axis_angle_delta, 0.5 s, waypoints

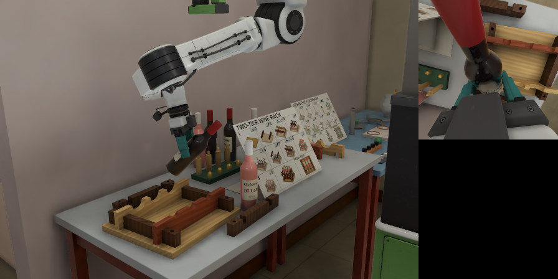R 608 97 199, -20 -10 -98, -42 91 0, 57. Base. Camera -352 1036 619, 65 -71 -27, -74 -67 -3

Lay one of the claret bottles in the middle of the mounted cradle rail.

position: -0.3 8.4 -3.2; rotation: 0.30 -0.88 -0.38 34.1; gripper: 4.7
base: 0.0 0.0 0.0
